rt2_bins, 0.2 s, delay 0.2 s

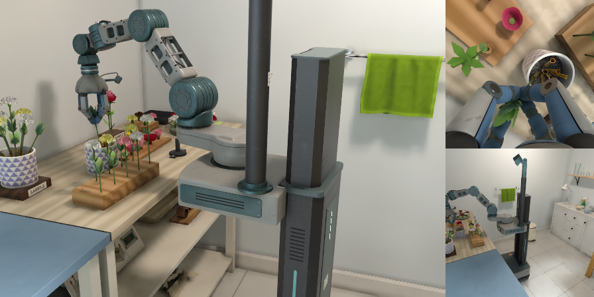R 647 -83 965, -8 5 -100, -8 99 6, 0, tips 0 -7 156, 8 0 153, 0 10 155, -9 0 154. Base. Camera -453 1178 1385, 41 -86 -31, -90 -43 1

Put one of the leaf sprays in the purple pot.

0 128 128 127 128 128 128 255 128 128 128 129 128 128 128 128 128 128 128 128 128 128 128
